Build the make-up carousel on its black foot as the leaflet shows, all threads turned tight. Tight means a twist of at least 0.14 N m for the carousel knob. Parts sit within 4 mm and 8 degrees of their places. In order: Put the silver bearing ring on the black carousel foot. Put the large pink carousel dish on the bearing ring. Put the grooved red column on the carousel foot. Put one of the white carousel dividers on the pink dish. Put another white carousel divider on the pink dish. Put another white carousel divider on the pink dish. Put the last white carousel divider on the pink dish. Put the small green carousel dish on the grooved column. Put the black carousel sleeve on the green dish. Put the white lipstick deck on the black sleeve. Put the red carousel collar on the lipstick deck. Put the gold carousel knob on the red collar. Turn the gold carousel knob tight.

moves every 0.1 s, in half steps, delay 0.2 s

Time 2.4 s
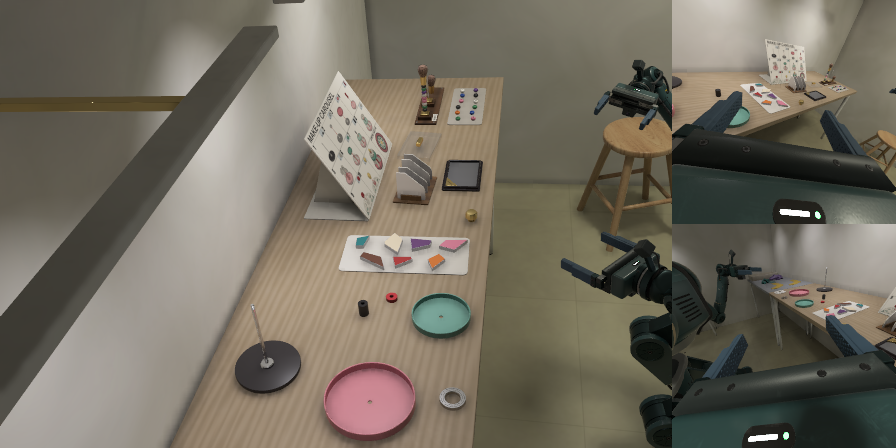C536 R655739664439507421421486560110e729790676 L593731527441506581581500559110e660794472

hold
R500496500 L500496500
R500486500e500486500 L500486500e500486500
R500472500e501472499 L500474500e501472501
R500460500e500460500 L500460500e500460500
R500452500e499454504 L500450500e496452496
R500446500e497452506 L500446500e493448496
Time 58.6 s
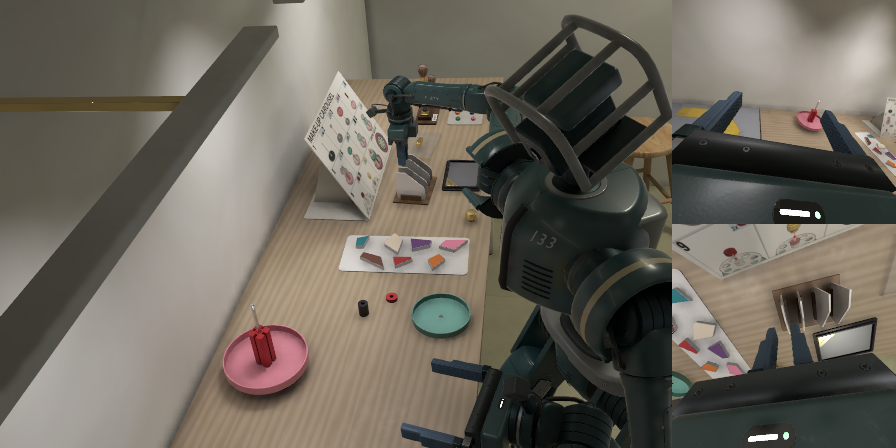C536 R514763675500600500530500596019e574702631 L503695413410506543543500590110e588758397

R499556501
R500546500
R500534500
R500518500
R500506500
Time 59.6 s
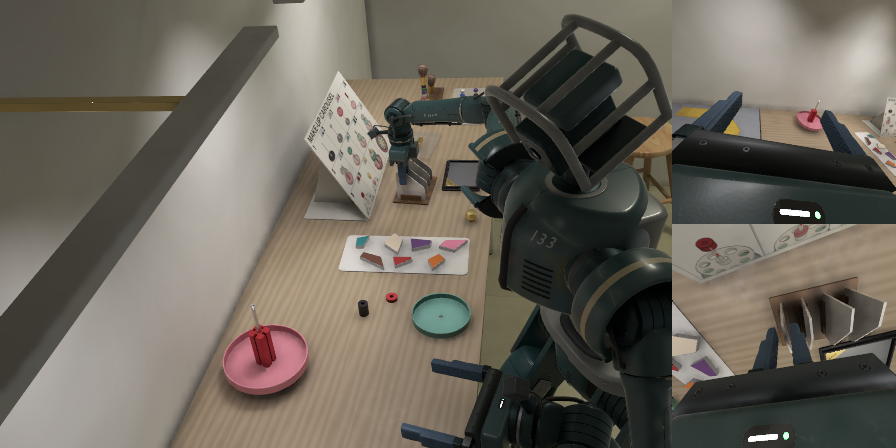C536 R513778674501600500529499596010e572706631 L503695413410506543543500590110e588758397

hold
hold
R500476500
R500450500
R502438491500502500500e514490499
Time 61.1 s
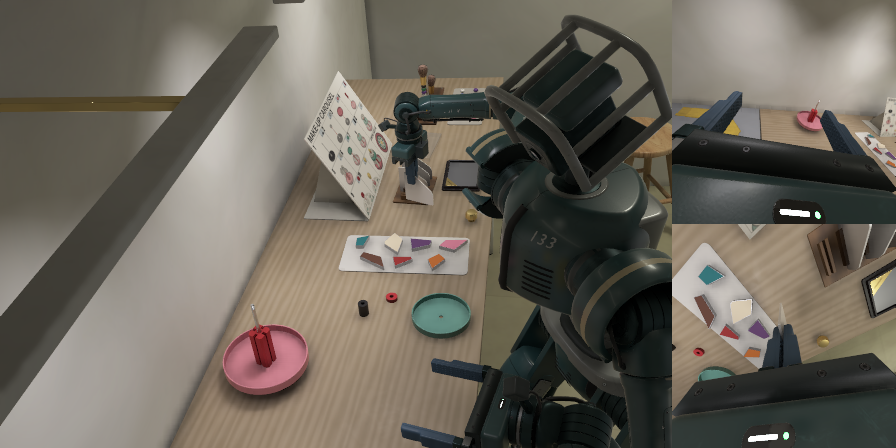C536 R518757637500600501558499581002e592703625 L503695413410506543543500590110e588758397

R498480388499528499500e494506503
R493480391499528499500e479502511
R486480393497526500500e461500516
R473480395497526500500e435500525
R461478400499528501500e409494529
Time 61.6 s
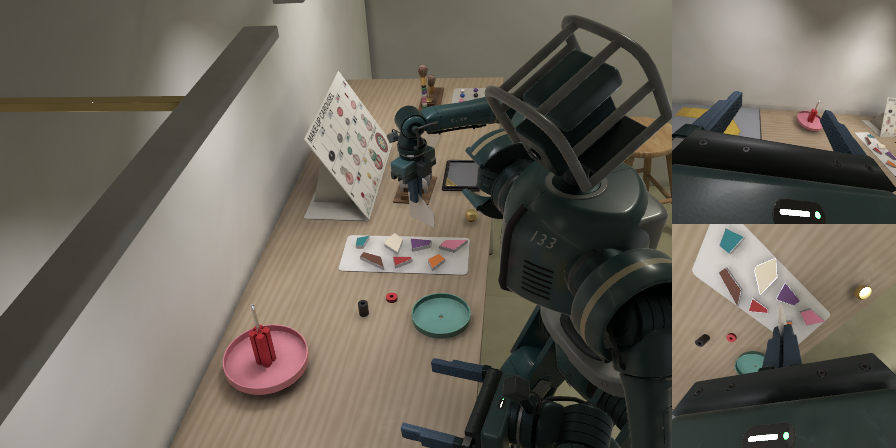C536 R517751608500600501576499565002e589703626 L503695413410506543543500590110e588758396

R450480404499528499500e386492531
R443480408499528499500
R445480405500526500500
R452480401499526501500
R465484396499526501500
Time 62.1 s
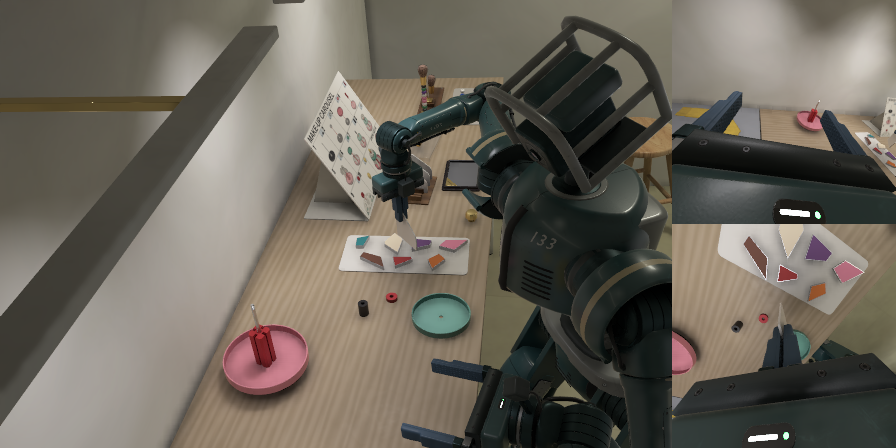C536 R504746583501600501590499544002e559700633 L503695413410506543543500590110e588758396

R469486394499528501500
R461488400500528500500
R447488409499528499500
R432488414499528499500e386484441
R424488420499528501500e399480433
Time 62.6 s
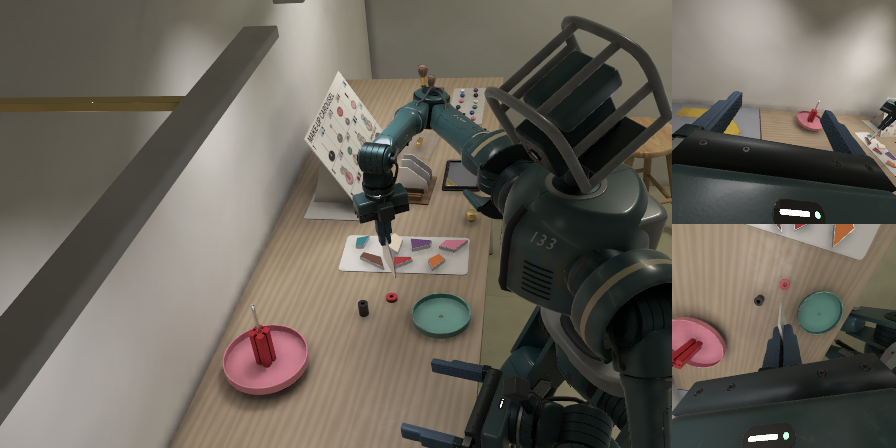C536 R491742555501600500598499519002e523697625 L503695413410506543543500590110e588758396

R417486428500528503500e411484431
R414490434499526501500e426488433
R410492438499526501500
R408492441500526500500
R407494445500526500500
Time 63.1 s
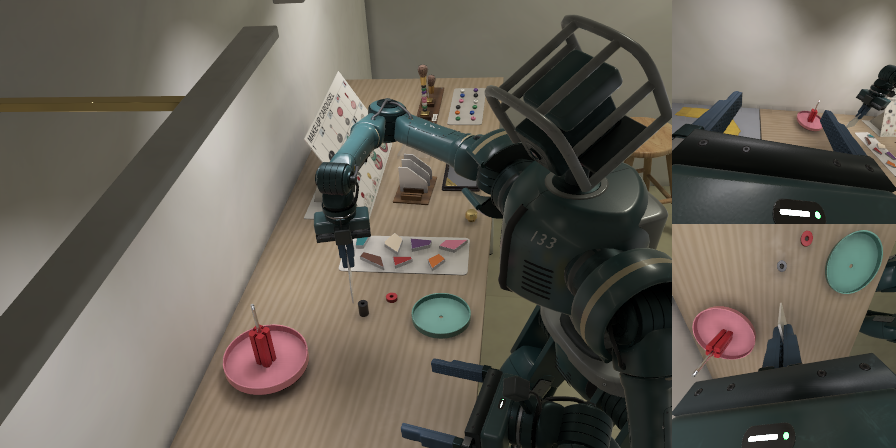C536 R471739538501600500600499497002e500693606 L503695413410506543543500590110e588758397

R404496448500526503500
R401500454500526503500
R401502457500526503500
R397506459499528501500
R399512460499528501500
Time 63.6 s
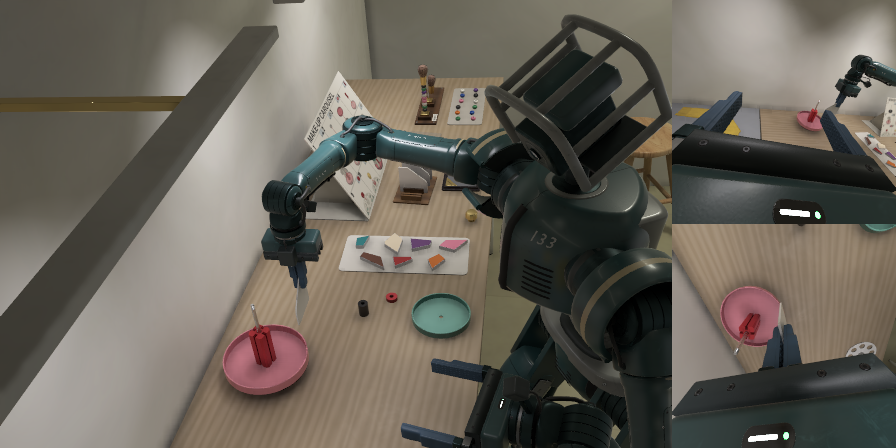C536 R446738525501600500596499473002e487692586 L503695413410506543543500590110e588758397

R400522464501526501500
R409532469501524501500
R431538478500520503500
R453538487500516503500
R474524496
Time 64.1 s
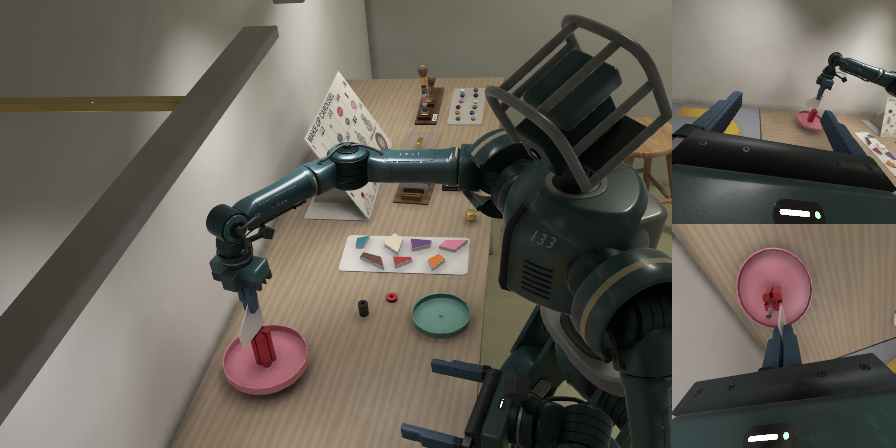C536 R422744515501600500587499451002e481694561 L503695413410506543543500590110e588758397

hold
hold
hold
hold
R502504504497502500500
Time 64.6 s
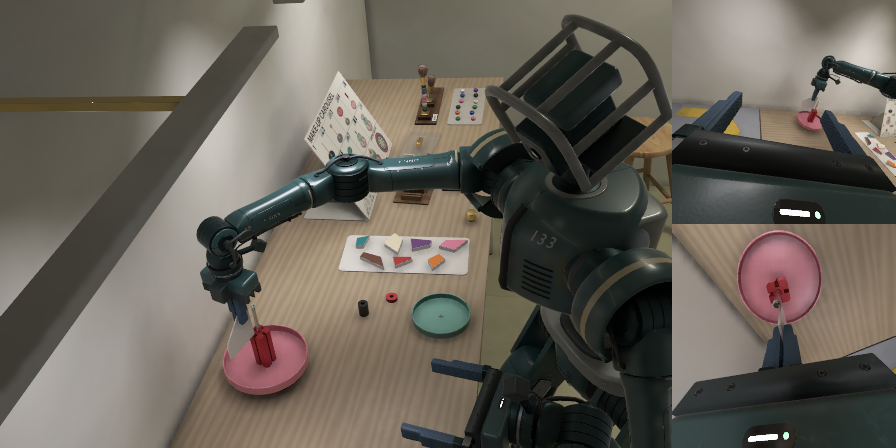C536 R419747515500600500586500448002e481695557 L503695413410506543543500590110e588758397

R502508507
R502514507
R501520501
R500534500
R500548500
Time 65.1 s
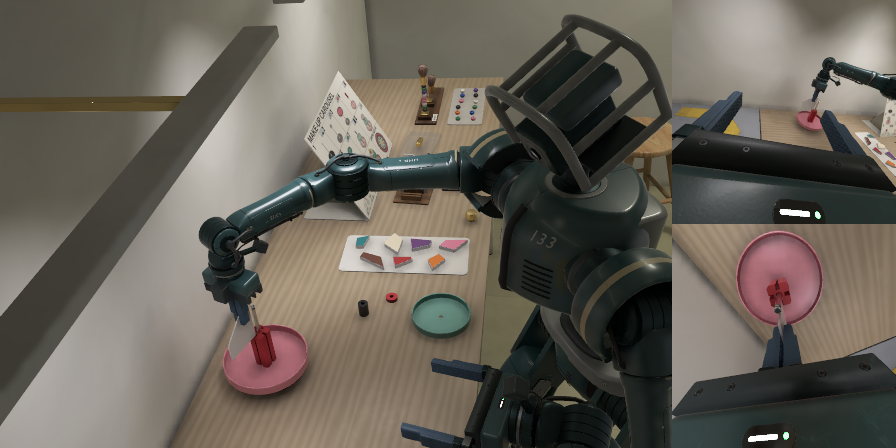C536 R419750516500600499585500448002e481697559 L503695413410506543543500590110e588758397

R501564501
R501570501
R501566501
R500554500
R500542500
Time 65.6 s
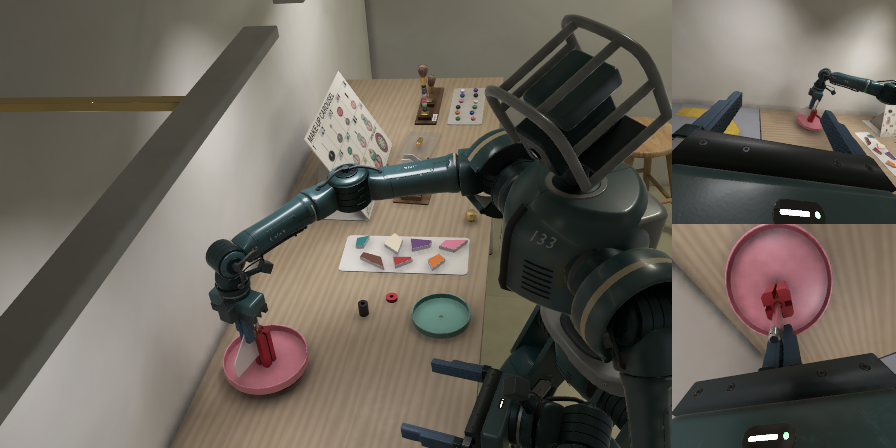C536 R420765516500600499585500448002e481704559 L503695413410506543543500590110e588758397

R499528501
R499516501
hold
hold
hold
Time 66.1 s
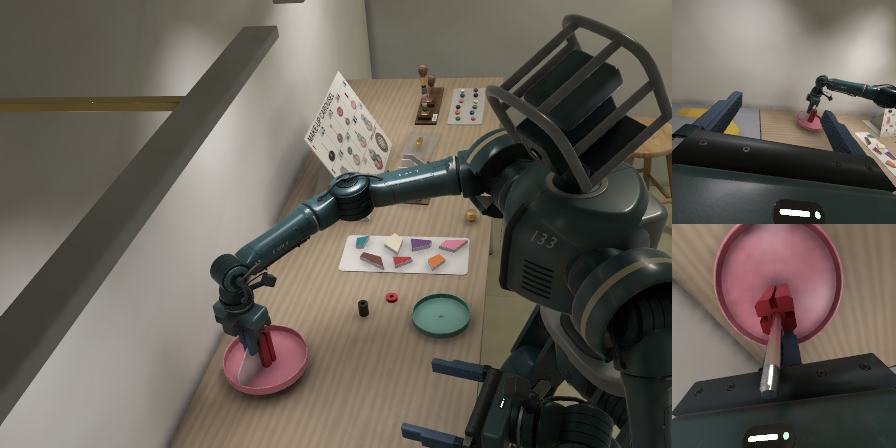C536 R419771516500600499585500448002e481707558 L504695413410506543543500590110e588758397

R500504500500500500516
hold
R500502500
hold
hold
hold
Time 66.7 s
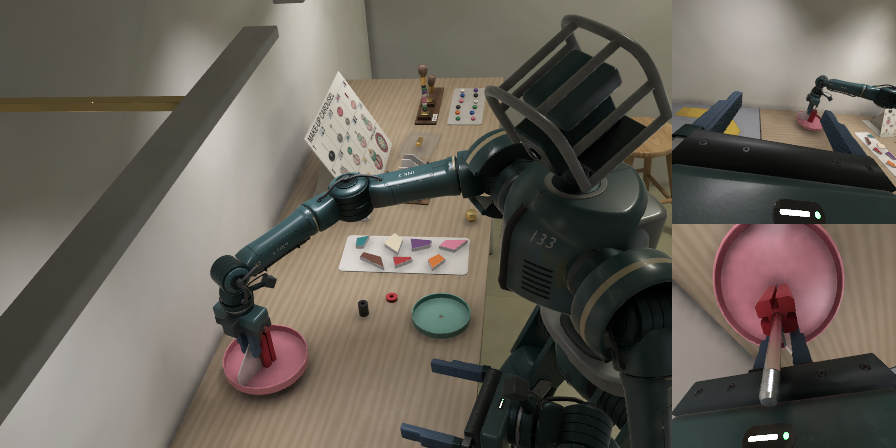C536 R419772516500600499585500448018e481708558 L503695413410506543543500590110e588758397

hold
R500472500
R500444500
R501420501
R505410507
R508402515
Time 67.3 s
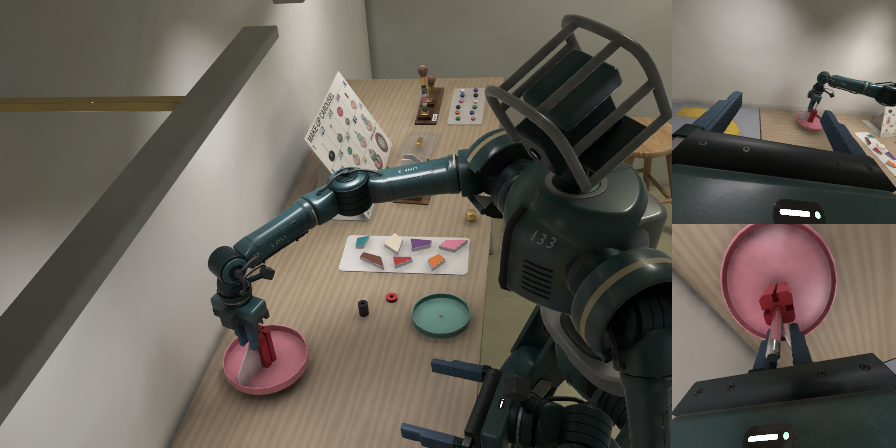C536 R420759516500600499585500448018e481703560 L503695413410506543543500590110e588758397

R515400525
R525400538
R533412554e515454567
R540424566
R546436574
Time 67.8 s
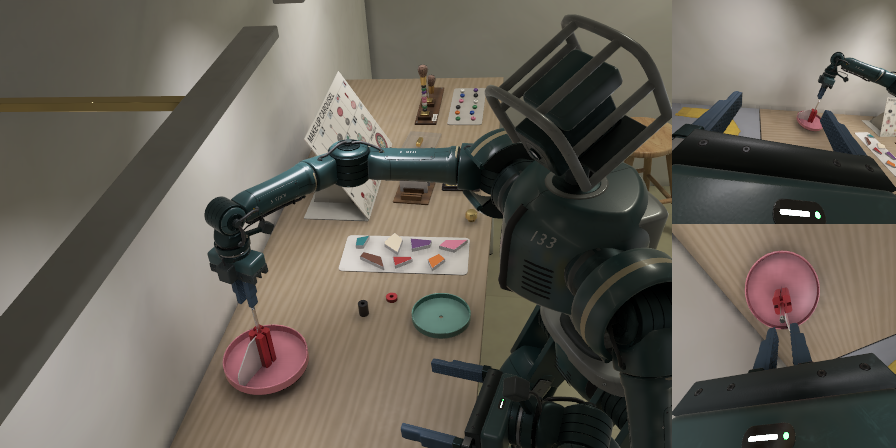C536 R426734526499600499585500448018e483691572 L503695413410506543543500590110e588758397

R552450582
R554462586
R554472589
R556478593501496499500
R557488595503486497500
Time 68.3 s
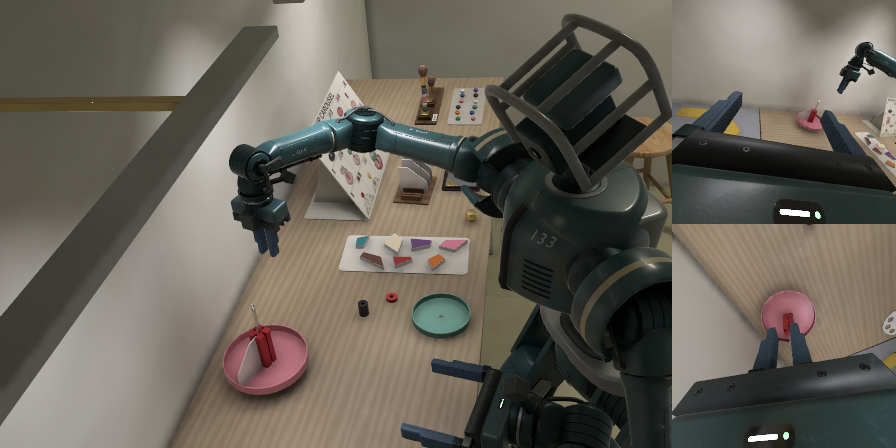C536 R439724546499600499585500447018e493687595 L503695413410506543543500590110e588758397

R559492596504476498500
R559498593506468497500
R559502596506464497500
R557506595506464497500
R557510595507462498500
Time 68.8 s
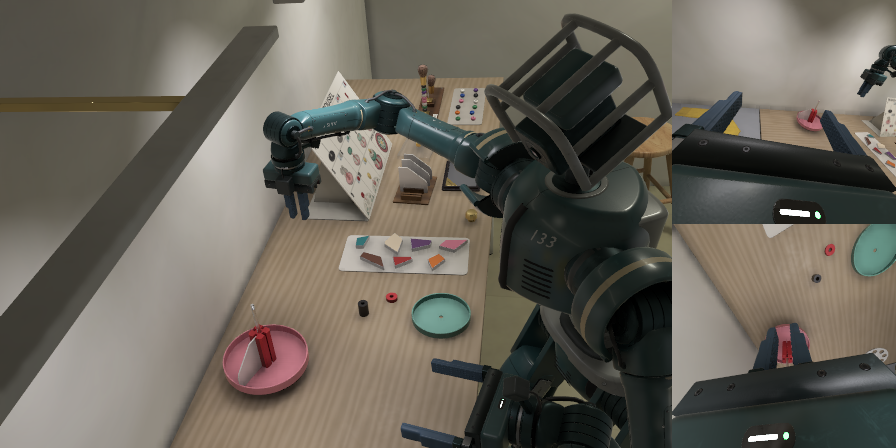C536 R454722570500600502595500468018e509690615 L503695413410506543543500590110e588758397

R556512593507462498500
R556514593507464498500
R557518595507464498500
R557520595507462498500
R556520593506462500500e592528526
